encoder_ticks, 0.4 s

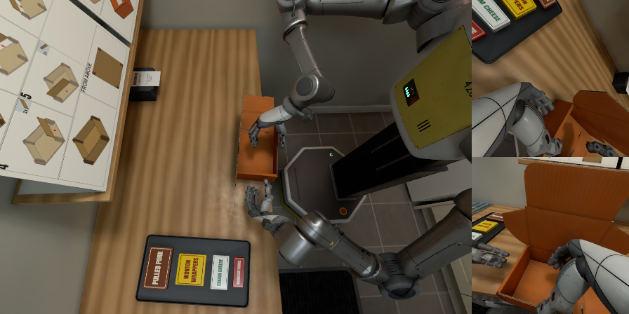R joints 63 43 -86 133 26 -79 132, 509 12 121, -5 45 -89, 97 -20 -15, 73, tips 11 4 134, 24 94 136, 6 94 135, -11 93 131. L joints 12 33 -11 121 66 -78 105, 554 157 103, -4 -97 -22, -54 -17 83, 57, tips 13 -14 134, 25 -87 135, 6 -88 135, -11 -88 131. Torso joints 787. Base. Camera 654 307 814, -4 -34 -94, -100 5 3
2766,2535,1071,3563,2338,1144,3551,73,11,4,134,24,94,136,6,94,135,-11,93,131,2180,2428,1918,3421,2796,1160,3245,57,13,-14,134,25,-87,135,6,-88,135,-11,-88,131,787,0,0,2048

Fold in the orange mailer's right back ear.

2760,2542,1076,3567,2333,1135,3562,54,13,17,134,24,86,136,6,86,135,-11,85,131,2210,2445,1891,3450,2771,1150,3203,48,14,-19,134,25,-82,135,6,-83,135,-11,-81,131,787,0,0,2048
